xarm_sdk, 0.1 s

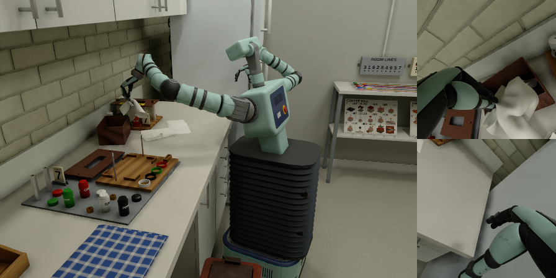R 327 -393 193, 0 0 -100, 100 0 0, 81, tips 13 -10 103, 18 89 104, 3 90 105. L 669 308 210, -1 -1 -100, -68 -74 1, 0, tips 11 -39 105, 19 -41 105, 4 -38 105. Base. Camera -431 1541 640, 43 -82 -38, -89 -46 -1
right.set_servo_cartesian([326.5, -392.6, 192.9, -179.9, -0.1, 90.0])
right.set_gripper_position(850)
right.move_thumb(12.6, -10.4, 103.3)
right.move_index(17.8, 89.0, 104.3)
right.move_middle(3.4, 89.6, 105.3)
left.set_servo_cartesian([668.9, 307.8, 209.8, 179.3, 0.3, -42.6])
left.set_gripper_position(0)
left.move_thumb(11.2, -39.3, 104.5)
left.move_index(18.8, -40.8, 105.1)
left.move_middle(3.9, -38.3, 105.1)
base.move(0.0, 0.0, 0.0)

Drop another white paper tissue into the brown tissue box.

right.set_servo_cartesian([326.4, -392.7, 192.9, -179.8, -0.1, 90.0])
right.move_thumb(12.6, -10.3, 103.3)
left.set_servo_cartesian([706.3, 341.2, 209.4, 179.8, 0.0, -41.1])
left.move_thumb(16.5, -68.3, 90.1)
left.move_index(14.7, -21.0, 94.5)
left.move_middle(4.2, -30.2, 100.3)
base.move(0.1, 0.0, 0.0)
